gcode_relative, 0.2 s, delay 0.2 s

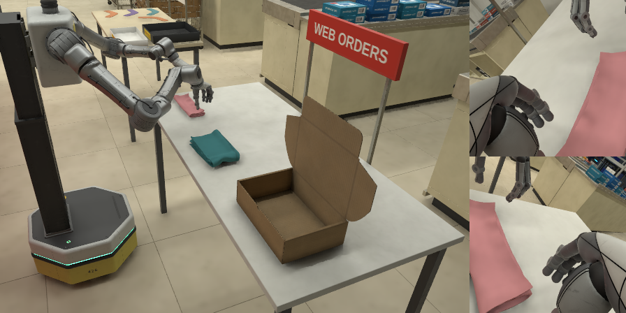R 652 -157 884, 4 7 -100, 76 65 8, 65, tips 12 10 134, 25 92 136, 7 91 135, -11 93 132. L 659 100 880, 2 -3 -100, -80 60 -4, 58, tips 12 -14 134, 25 -88 135, 6 -88 135, -11 -89 131. Base. Camera 16 -1875 1696, 37 77 -52, 91 -42 3

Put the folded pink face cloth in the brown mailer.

T1 G91 G1 X-11.6 Y-19.1 Z1.5 A1.3 B-1.8 C15.0 S67.5
T2 G91 G1 X-8.4 Y0.2 Z-0.9 A-0.7 B-0.6 C-14.9 S59.2
